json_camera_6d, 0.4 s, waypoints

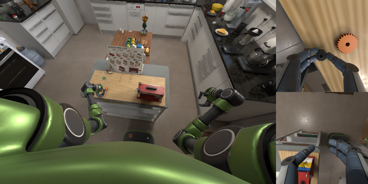R 488 71 713, 0 47 88, 2 88 -47, 36, tips 0 -27 145, 12 26 147, -12 26 147. L -384 21 995, 0 47 88, 59 -71 38, 20, tips 0 18 145, 12 -18 147, -12 -19 147. Base. Head 8 62. Camera 1825, 0 -47 -88
{"right": {"position": [0.488, 0.071, 0.713], "rotation": [1.000, -0.020, 0.009, 0.022, 0.883, -0.468], "gripper": 0.036, "thumb": [0.000, -0.027, 0.145], "index": [0.012, 0.026, 0.147], "middle": [-0.012, 0.026, 0.147]}, "left": {"position": [-0.384, 0.021, 0.995], "rotation": [-0.806, -0.524, 0.277, 0.592, -0.710, 0.382], "gripper": 0.020, "thumb": [0.000, 0.018, 0.145], "index": [0.012, -0.018, 0.147], "middle": [-0.012, -0.019, 0.147]}, "base": [0.000, 0.000, 0.000], "head": [0.133, 1.081]}

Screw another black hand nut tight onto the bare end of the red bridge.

{"right": {"position": [0.488, 0.071, 0.713], "rotation": [1.000, -0.020, 0.009, 0.022, 0.884, -0.468], "gripper": 0.036, "thumb": [0.000, -0.027, 0.145], "index": [0.012, 0.026, 0.147], "middle": [-0.012, 0.027, 0.147]}, "left": {"position": [-0.316, 0.024, 0.942], "rotation": [-0.805, -0.527, 0.273, 0.593, -0.709, 0.380], "gripper": 0.005, "thumb": [0.000, 0.007, 0.141], "index": [0.012, -0.008, 0.143], "middle": [-0.012, -0.009, 0.144]}, "base": [0.000, 0.001, 0.000], "head": [0.137, 1.081]}
